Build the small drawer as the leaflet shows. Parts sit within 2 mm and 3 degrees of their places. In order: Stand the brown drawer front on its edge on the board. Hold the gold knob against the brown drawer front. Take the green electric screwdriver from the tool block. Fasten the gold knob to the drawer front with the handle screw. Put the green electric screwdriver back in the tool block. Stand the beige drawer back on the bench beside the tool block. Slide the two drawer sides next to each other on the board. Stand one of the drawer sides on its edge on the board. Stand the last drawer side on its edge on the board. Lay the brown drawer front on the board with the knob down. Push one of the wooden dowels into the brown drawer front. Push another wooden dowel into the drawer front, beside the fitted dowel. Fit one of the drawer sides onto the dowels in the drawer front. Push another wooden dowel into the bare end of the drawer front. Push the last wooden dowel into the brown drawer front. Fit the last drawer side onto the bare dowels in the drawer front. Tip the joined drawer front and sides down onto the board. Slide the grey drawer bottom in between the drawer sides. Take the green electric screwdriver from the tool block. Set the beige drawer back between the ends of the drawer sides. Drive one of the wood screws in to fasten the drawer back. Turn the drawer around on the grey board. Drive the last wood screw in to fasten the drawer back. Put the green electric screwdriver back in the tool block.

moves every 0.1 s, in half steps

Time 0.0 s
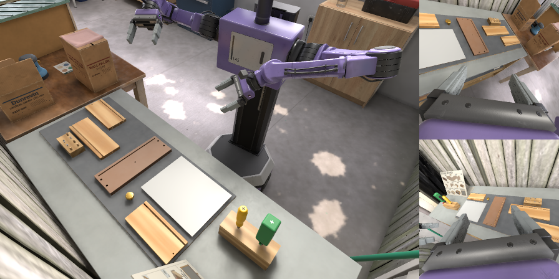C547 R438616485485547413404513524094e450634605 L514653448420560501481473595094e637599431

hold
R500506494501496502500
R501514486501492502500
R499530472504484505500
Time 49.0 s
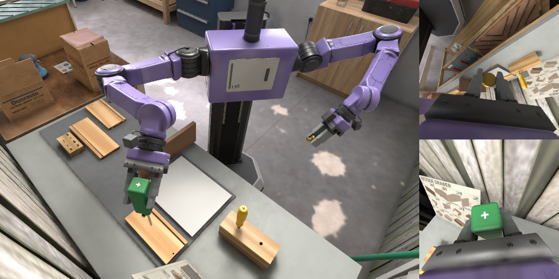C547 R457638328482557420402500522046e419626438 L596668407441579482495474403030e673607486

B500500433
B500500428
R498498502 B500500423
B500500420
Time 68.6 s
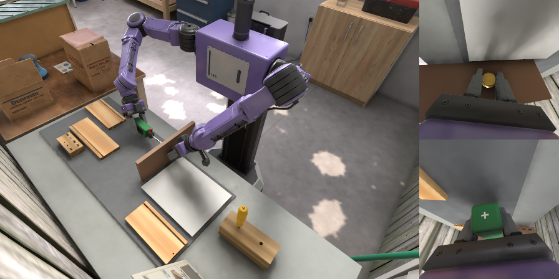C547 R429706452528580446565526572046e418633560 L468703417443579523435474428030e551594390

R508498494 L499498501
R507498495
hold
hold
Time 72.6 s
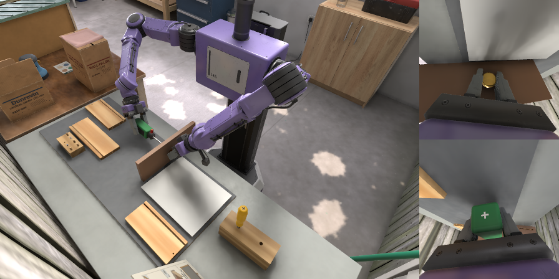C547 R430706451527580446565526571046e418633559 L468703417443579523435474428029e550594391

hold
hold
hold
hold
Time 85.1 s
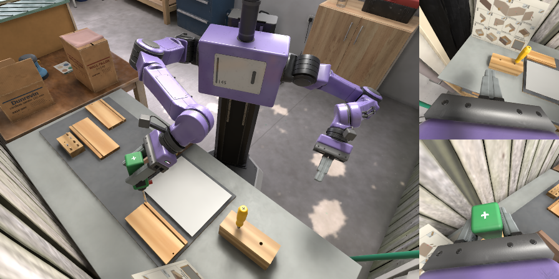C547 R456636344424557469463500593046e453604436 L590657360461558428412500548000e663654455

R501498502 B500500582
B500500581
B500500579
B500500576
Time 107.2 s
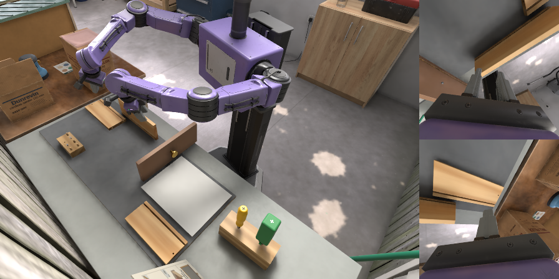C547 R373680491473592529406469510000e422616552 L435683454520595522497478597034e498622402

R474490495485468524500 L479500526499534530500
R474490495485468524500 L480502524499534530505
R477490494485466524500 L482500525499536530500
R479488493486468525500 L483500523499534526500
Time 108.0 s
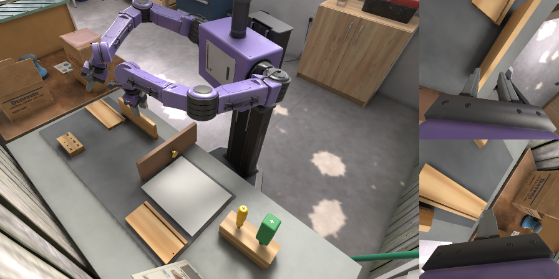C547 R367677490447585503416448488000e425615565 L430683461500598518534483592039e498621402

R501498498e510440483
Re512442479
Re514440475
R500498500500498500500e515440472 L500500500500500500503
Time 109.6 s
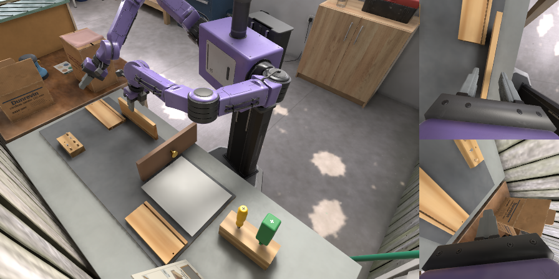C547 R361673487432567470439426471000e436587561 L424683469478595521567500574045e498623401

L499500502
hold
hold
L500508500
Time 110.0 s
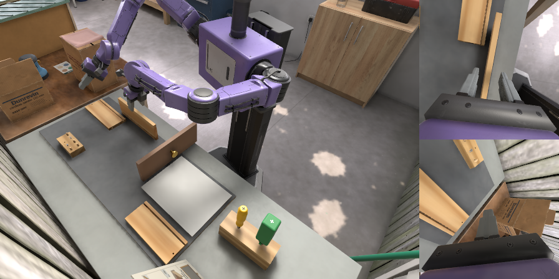C547 R361673488432567470439426472000e436587561 L424683469477595521568500574045e498623401

L497518503
L492534507
L489544510
L488550512
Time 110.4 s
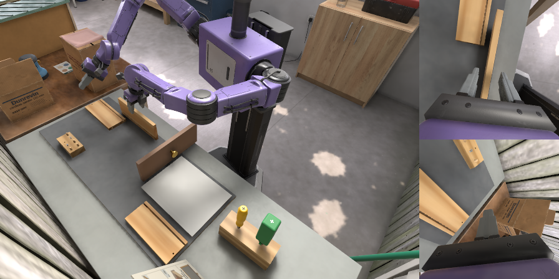C547 R361673487432567470439426472000e436587561 L423687470478595521568500574045e497625403

L489550510
L489550510
L490546508
L491536509
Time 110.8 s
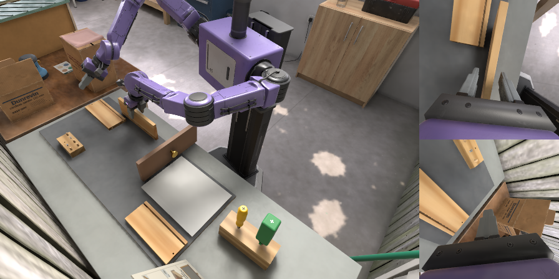C547 R361673487432567470439426472000e436587561 L421698472478595521568499574045e495631406

L495524506
L498512504
hold
L500502500
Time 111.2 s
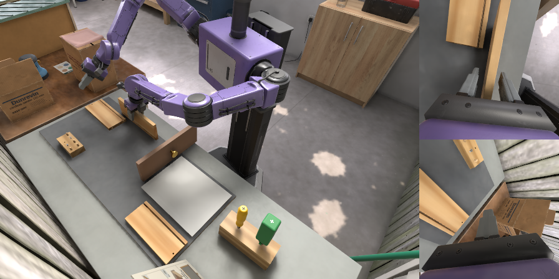C547 R361673487432567470439426472000e436587561 L420701473477595521568500574045e494632407

L500500500
L500500500500500500460
L500498500500500500460
L500500500500500500469
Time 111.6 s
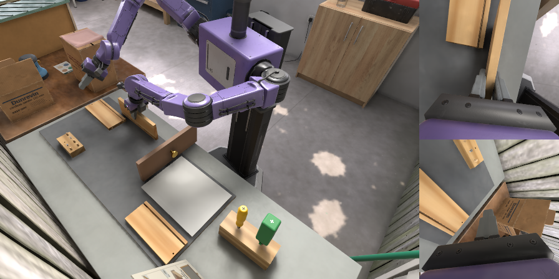C547 R361673487432567470439426472000e436587561 L420701473477595521568500574019e494633407

hold
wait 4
L500490500
L501476498
L502452496
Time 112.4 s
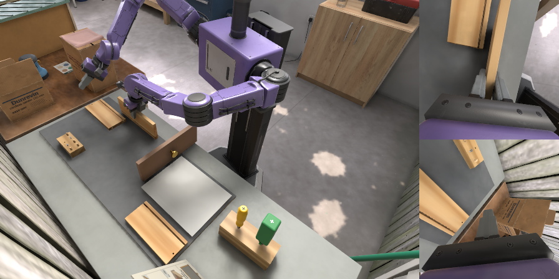C547 R361673487432567470439426472000e436587561 L420699473477595521568500574019e494632407

L504432495
L506410487
L509396476
L516390466
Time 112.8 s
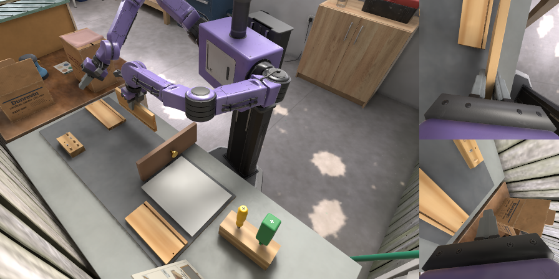C547 R361673487432567470439426472000e436587561 L421682470477595521567500574019e496624404

L523392455
L536410442
L549432428
L564458413
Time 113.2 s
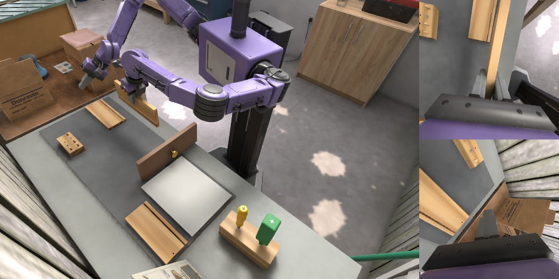C547 R361673488432567470439426472000e436587561 L426668461477595521567500574019e504615395

L578476404498500499500
L582486399
L585490398
L584492400
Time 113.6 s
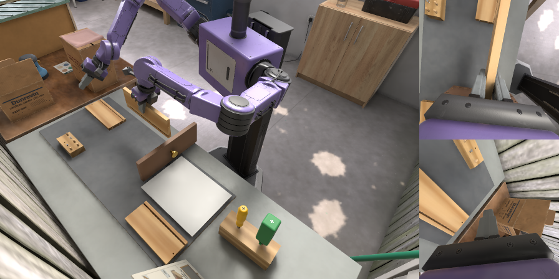C547 R361673487432567470439426472000e436587561 L443664441477595521567501574019e520613380

L584494400
L585496398
L585498398
L586498399
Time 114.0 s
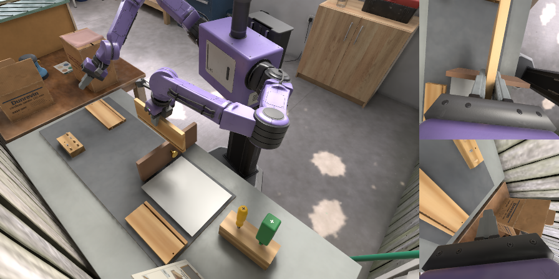C547 R361673487432567470439426472000e436587561 L458663423477595521568501574019e541614370

L586500401
L587502402
L588502404
L595506409
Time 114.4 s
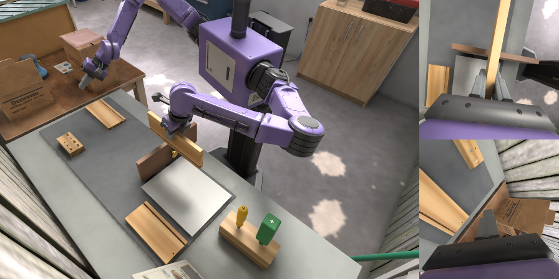C547 R361673487432567470439426472000e436587561 L474663405477595521568500574019e563617367

L599508416
L606512423
L611512428
L613514431
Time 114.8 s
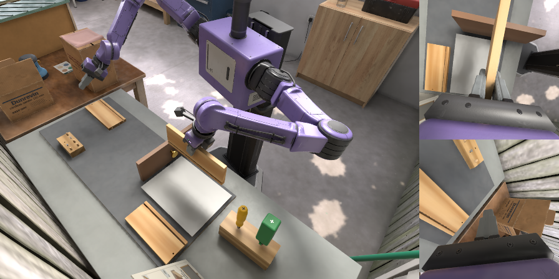C547 R361673487432567470439426472000e436587561 L493665391477595521568501574019e586624371

L613516433
L613520438
L614522440e592544567
L616524444e589532574
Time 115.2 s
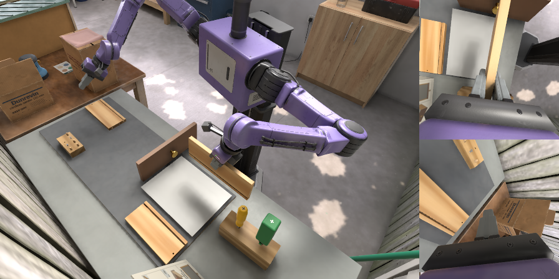C547 R361673487432567470439426472000e436587561 L513669379476595521568501574019e605633382

L618526444e580526579
L618526444e571522579
L616528444e560512576
L616534444
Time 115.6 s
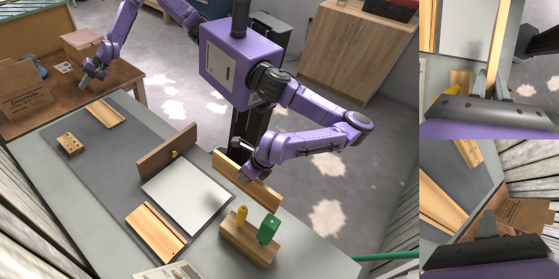C547 R361673487432567470439426472000e436587561 L534674369476595521568501574019e618638396

L612538444
L608546442
L604554442
L599560444
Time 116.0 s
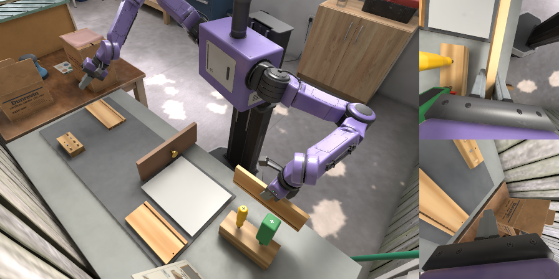C547 R361673487432567470439426472000e436587561 L553682359477595521568500574019e625637406

L591558447
L572548458
L551534471
L526518486
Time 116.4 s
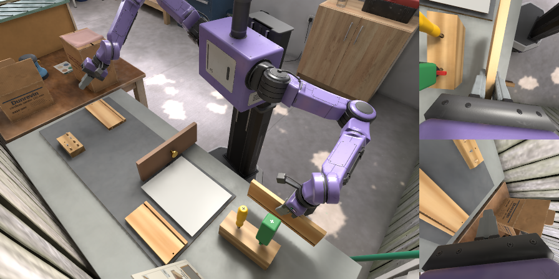C547 R361673487432567470439426472000e436587561 L566691352477595521568500574019e626637409

L511506494
hold
hold
hold
R509512500e500500496 L500508500
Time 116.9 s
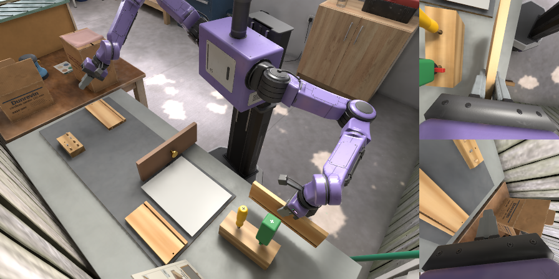C547 R361673487432567470439426472000e436587561 L566691351477595521568500574019e626637410

R520530500e496502489 L499520502
R538560500e488512483 L499538502
R550580497e477532494 L500548500
R559594496 L500548500
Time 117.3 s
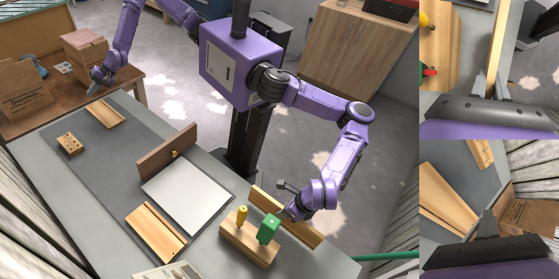C547 R368684487432567470439426471000e434589559 L566698351477595521568500574019e626639410

R559592496 L498540499
R547576498 L499526502
R534554498 L500514500
R521528498 L502506501
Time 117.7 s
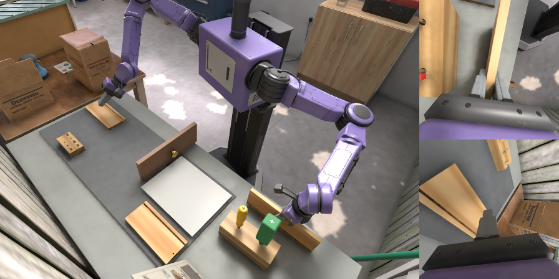C547 R376697486432567470439426472000e429599559 L566703352477595521568500574019e625640409

hold
R502502501
hold
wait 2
L500500500500500500510
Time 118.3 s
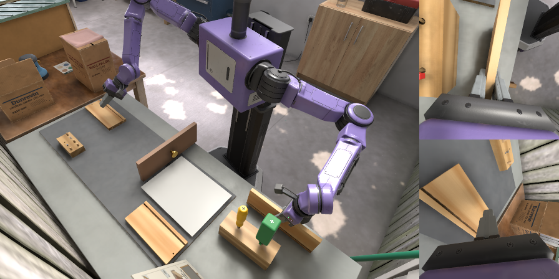C547 R377698486432567470439426472000e428600559 L566703352477595521567500574019e625640409

hold
L500500500500500500519
hold
L500498500500500500505
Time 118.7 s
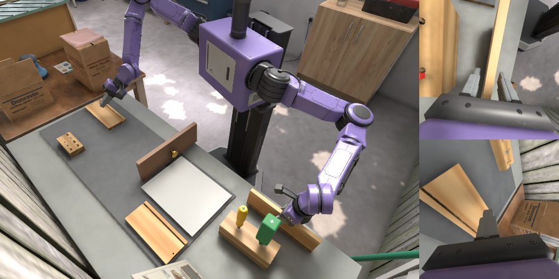C547 R377698486432567470439426472000e428600559 L566703352477595521567500574040e625640409

L501494498
L503486497
L507468494
L511452490
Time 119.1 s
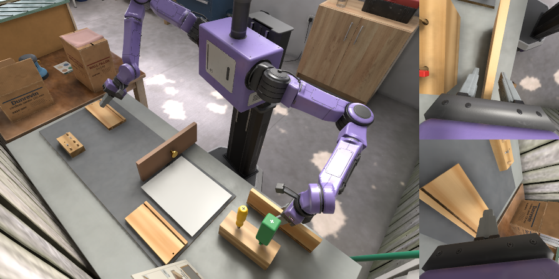C547 R377698486432567470439426472000e428600559 L567702351477595521567500574045e626640409

L515434487
L513424486
L504410491503494499500
L491402500508486497500
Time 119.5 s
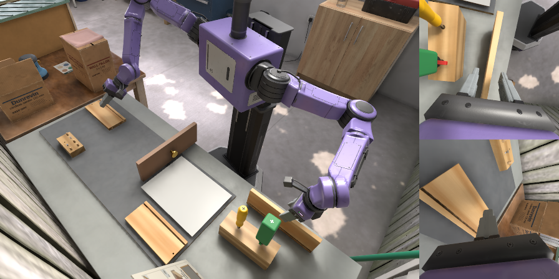C547 R377698486432567470439426472000e428600559 L569687349477595521567500575045e626636409

L471392511514474498500
L456388519517468497500
L446384526519464498500
L443384529520462496495
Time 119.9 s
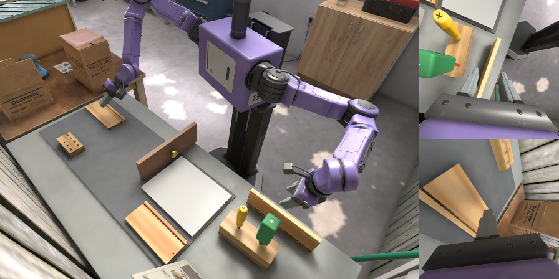C547 R377698486432567470439426472000e428600559 L562667351474593525552492585045e624632405

L438390529521460497500
L436404528521460497490
L434430524521460498500
L430456523521460498493
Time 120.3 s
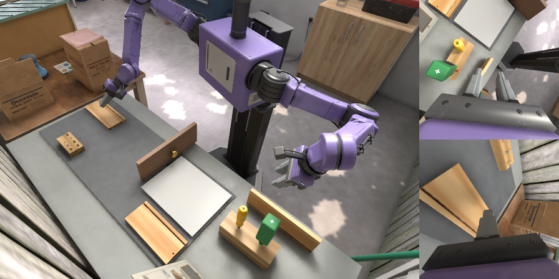C547 R377698486432567470439426472000e428600559 L551649356469591529529480594033e620631398

L423478519521460497500
L416490514521460497494e469510462
L410496509521458497500
L403498504521458498493
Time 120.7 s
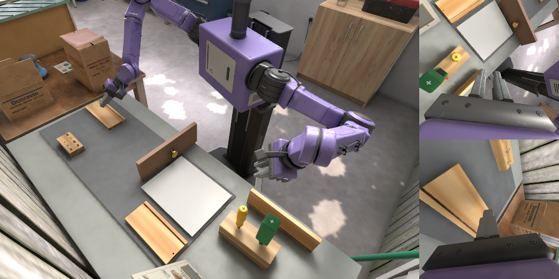C547 R377698486432567470439426472000e428600559 L536646359464587533504466594020e614634391

L400500502521458498500
L398500501521460498495
L395500498521458498500
L392498496521458498494
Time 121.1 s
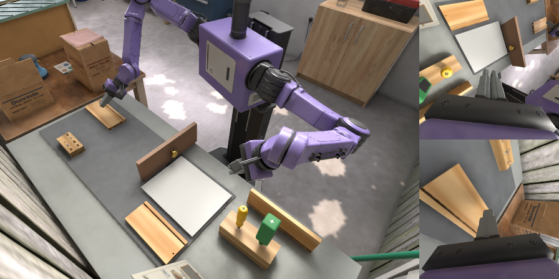C547 R377698486432567470439426472000e428600559 L518646359457584534479455587006e606633383

L387498492521458498500
L382502489519460498500
L381516485519462498500
L385534482516464499500
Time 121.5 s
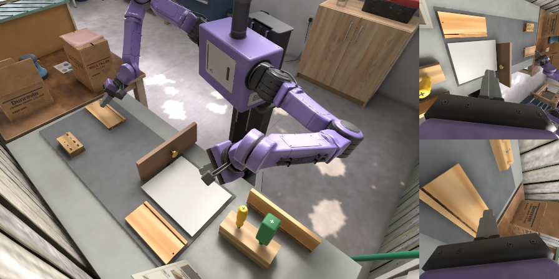C547 R377698486432567470439426472000e428600559 L497646358450581532458445572000e596628375

L397560481515466500500
L405580481513470500500
L414594482512472499500
L415600483511474501500
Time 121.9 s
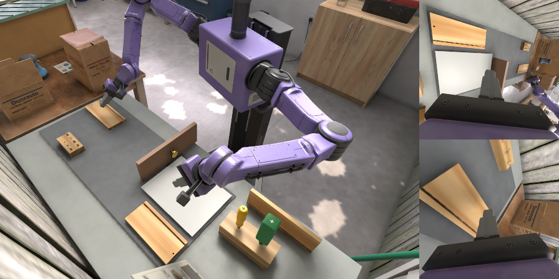C547 R377698486432567470439426472000e428600559 L481657355446579530446440559000e585626371

L415604483511476501500
L416606481511476501500
L416606481510476498500
L416604481510474498500e421526485
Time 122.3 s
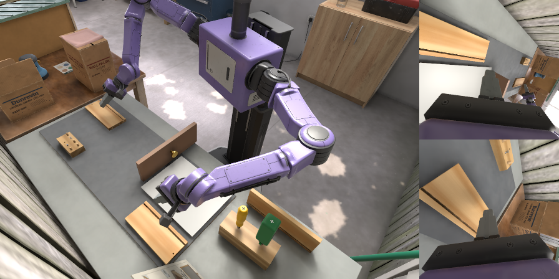C547 R377698486432567470439426472000e428600559 L463678352442577527436436543000e572626367

L420600483510474498500
L426594483509476500500
L441574486506482501500
L459554490504488500500
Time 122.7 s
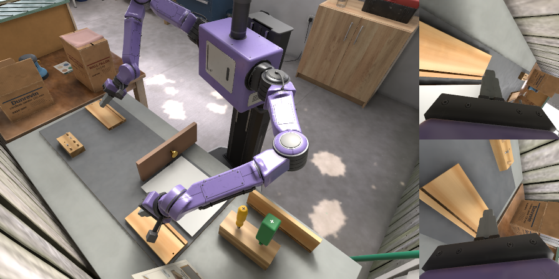C547 R377698486432567470439426472000e428600559 L449694349439576524430435529000e558632366

L478530494
L493514497500496500500
hold
hold
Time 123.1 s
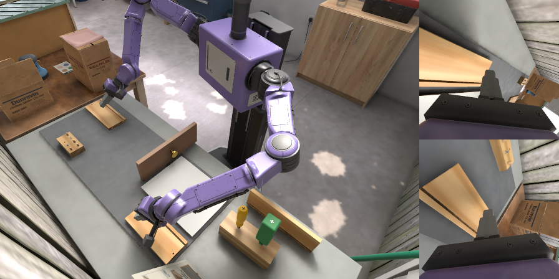C547 R377698486432567470439426472000e428600559 L446698348439576523429435526000e555634366

L502500501
hold
R500502500 L500502500
R502510501 L500510500
R503520499 L500522500
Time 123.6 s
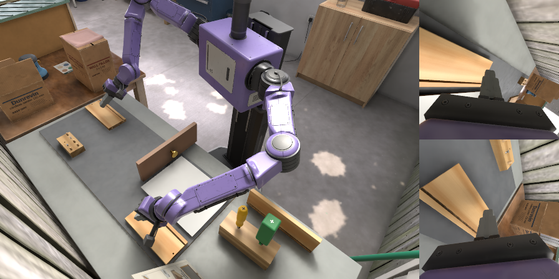C547 R377699486432567470439426472000e428600558 L446699348439576523429435527000e555634366

R503536499 L502538501
R503548499497500501500 L502550501
R503550499e481542498 L500550500
R502542501e485538500 L500542500
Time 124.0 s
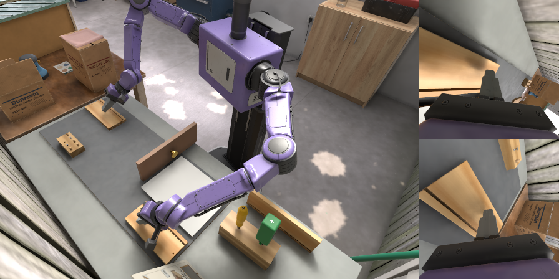C547 R377705486432567469439426472000e425606557 L447706348439576523429435527000e553637367

R502528501 L500528500
R504520500 L498520504
R510510492 L490510511
R518508484 L477510522
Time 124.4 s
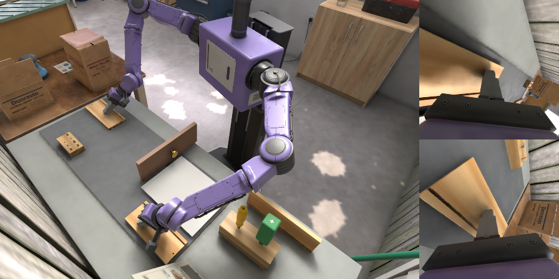C547 R378710486432566469440425473000e424610556 L446710349438575522430434527000e552638367

R529508471 L459510536
R539508463 L448510546
R548506454e494506466 L440510554
R553506452 L435510556
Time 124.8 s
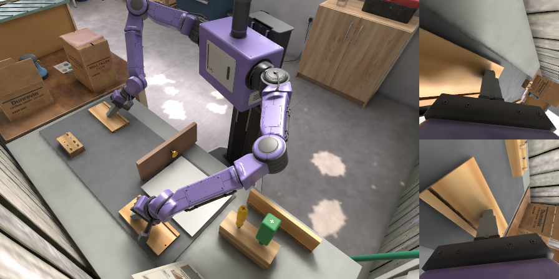C547 R384710480431566469440425473000e423610551 L438710356438575522429434526000e546638368

R554506450 L433510559
R555506448 L433510559
R557508449 L436510558
R557506449e498510446 L436510557500500500500
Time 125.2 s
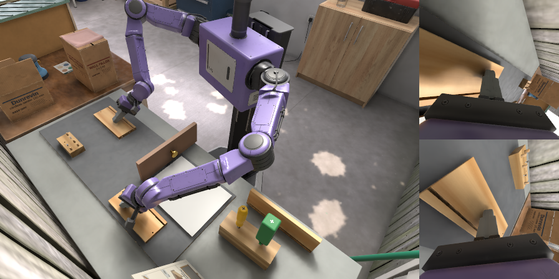C547 R394710472431566469440425473000e422610542 L426710366438575523430434527000e536639371

R557506449e499512449 L436510557
R554506450e501510450 L434510558
R554508450e503508446 L433510559
R553506452e505508445 L435510560
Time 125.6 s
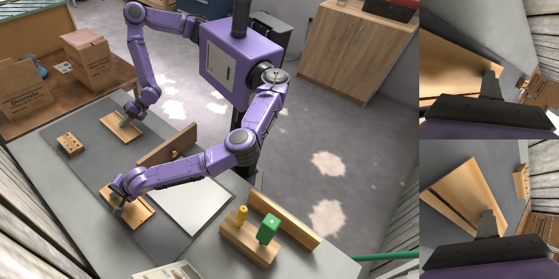C547 R403710463431566469440425473000e422612533 L415710376438575523430434526000e526639375

R546506457e506508454 L436510558
R537504467 L435510560
R523494478 L436510558
R513482486501498498500 L435510560
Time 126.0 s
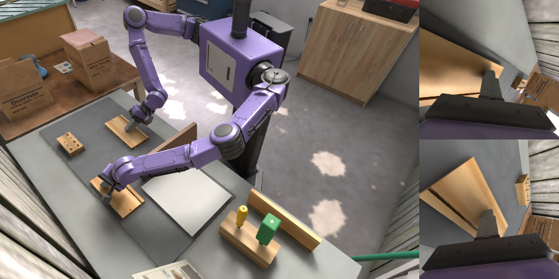C547 R411710457432566469440425473000e423613526 L403710387438575523430434526000e515640382

R503464493 L437510561
R501456498e504470520 L437510561
R498460499 L437510561
R497472501 L440510563
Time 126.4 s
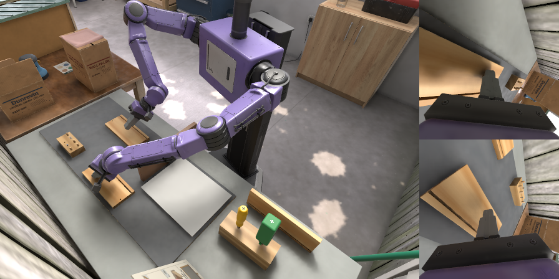C547 R412703456432566469440425472000e424608528 L392710397438575523430434526000e505643393

L450510565
R498496499 L460510567
L472510571
L480510577
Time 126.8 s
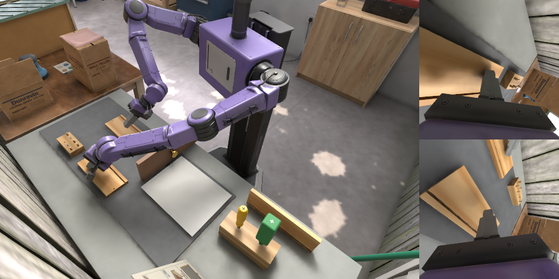C547 R411701456432566469440425472000e425607529 L384710408438575523430434526000e498644404

L485510579
L490510579
L490510579501502498500
L491510577
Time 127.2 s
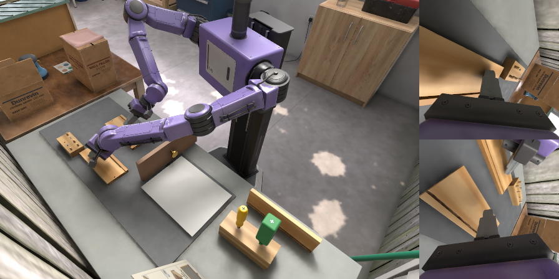C547 R411701456432566469440425472000e425606529 L382710422438575523430434526000e496643408

L490510568
L492508560
L496502498500500500510
L498502499500500500505
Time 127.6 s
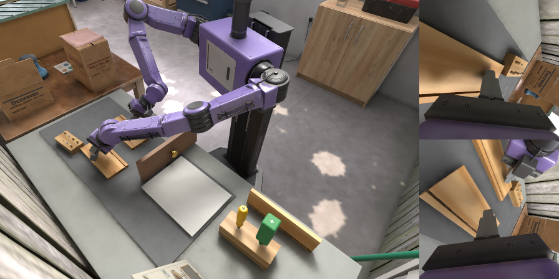C547 R411701456432566469440425472000e425607529 L381710428438575523430434527000e494642410

L501508498
hold
hold
hold
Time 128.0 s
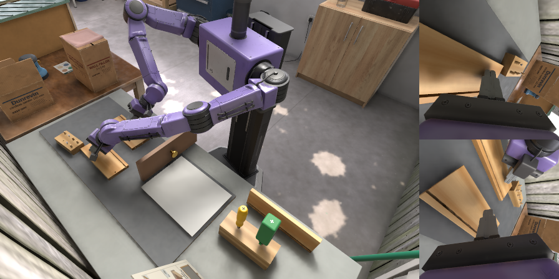C547 R411701456432566469440425472000e425607529 L381710428438575523430434527000e494642410

hold
hold
hold
hold
